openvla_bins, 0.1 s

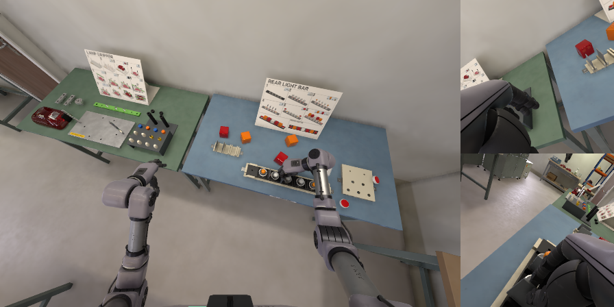R 295 122 838, -6 51 86, -98 -17 3, 0, tips 15 42 124, 21 54 125, 5 53 126, -12 43 55, -28 40 51. L -309 105 677, 0 41 91, 0 91 -41, 96, tips 15 12 123, 26 -105 124, 5 -106 125, -16 -106 122, -40 -102 103. Base. Head 0 66. Camera 892, 0 -41 -91

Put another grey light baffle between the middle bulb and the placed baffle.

129 126 129 129 128 128 0 128 128 128 128 128 128 128 128 128 128 128 128 128 128 128 128 128 128 128 128 128 255 128 128 128 128 128 128 128 128 128 128 128 128 128 128 128 128 128 128 128 128
